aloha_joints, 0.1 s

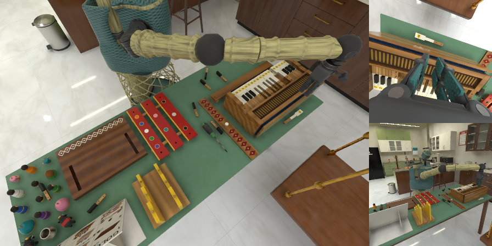R joints 116 26 57 49 121 91 55, 980 -314 224, -1 0 -100, -63 -78 0, 19. Torso joints 455. Base. Camera 569 -998 890, -14 47 -87, 97 26 -1
[2.022, 0.449, 0.988, 0.856, 2.119, 1.582, 0.963, 0.17, 0.455, 0.000, 0.000, 0.000]

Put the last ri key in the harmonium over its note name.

[2.016, 0.452, 0.987, 0.825, 2.113, 1.583, 0.937, 0.17, 0.456, 0.000, 0.000, 0.000]
